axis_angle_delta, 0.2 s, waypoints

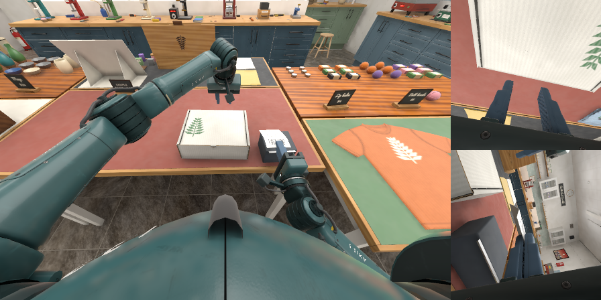R 431 -170 153, 100 4 0, 0 -2 100, 0. L 660 5 177, 43 0 -90, 1 100 1, 36. Base. Head 0 49. Camera 107 0 501, 66 0 -75, 0 -100 0

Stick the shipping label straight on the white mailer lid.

right position: 0.2 0.6 0.2; rotation: 0.11 -0.22 0.97 0.1; gripper: 0.0
